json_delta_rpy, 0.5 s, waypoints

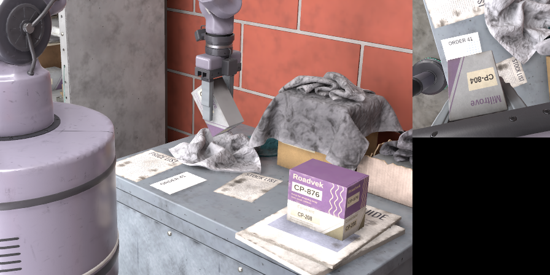R 527 -346 198, 3 1 -100, 72 -69 2, 54. Camera -970 -306 666, 94 -1 -34, 0 -100 2

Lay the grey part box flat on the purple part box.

{"arm": {"position": {"x": -136.6, "y": -149.0, "z": 10.8}, "rotation": {"roll": -24.1, "pitch": 21.7, "yaw": -3.8}, "grip": 0.46}}
